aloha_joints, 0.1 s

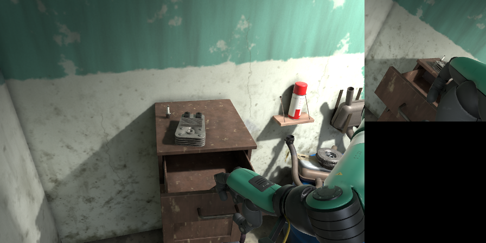R joints -123 -14 106 -58 -107 99, 101 331 803, 36 10 -93, 90 24 37, 19, tips 24 30 133, 25 86 135, 9 54 93. Camera -307 542 1297, 84 -20 -50, -24 -97 0
[-2.153, -0.240, 1.842, -1.011, -1.861, 1.719, 0.16, 0.024, 0.030, 0.133, 0.025, 0.086, 0.135, 0.009, 0.054, 0.093]

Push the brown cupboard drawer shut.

[-2.231, -0.170, 1.642, -1.010, -1.881, 1.861, 0.17, 0.024, 0.030, 0.133, 0.025, 0.086, 0.135, 0.009, 0.054, 0.092]
